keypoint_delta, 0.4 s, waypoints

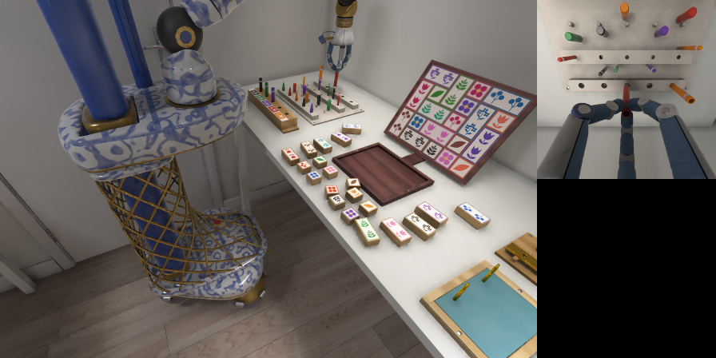R 269 389 1119, 0 100 1, 7 -1 100, 6, tips 0 -11 144, 10 5 145, -9 6 145. Base. Camera 1312, -1 65 76, 100 2 0

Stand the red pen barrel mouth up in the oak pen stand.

R444440460499500484501500513t500521486i470485476m527482477 B500500500
